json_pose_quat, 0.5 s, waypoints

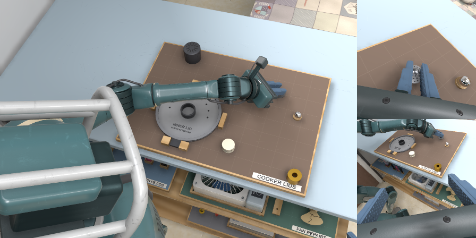R 301 -320 253, 39 76 -52, 89 -45 1, 110. L 684 24 43, 76 -31 -57, -37 -93 0, 14. Base. Camera 56 -288 1013, 31 42 -85, 68 -72 -10
{"right": {"position": [0.301, -0.320, 0.253], "rotation": [0.254, -0.742, -0.457, -0.419], "gripper": 0.110}, "left": {"position": [0.684, 0.024, 0.043], "rotation": [0.090, 0.870, -0.168, 0.454], "gripper": 0.014}, "base": [0.000, 0.000, 0.000]}

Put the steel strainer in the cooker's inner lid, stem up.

{"left": {"position": [0.678, 0.029, 0.073], "rotation": [0.091, 0.872, -0.166, 0.452], "gripper": 0.000}}
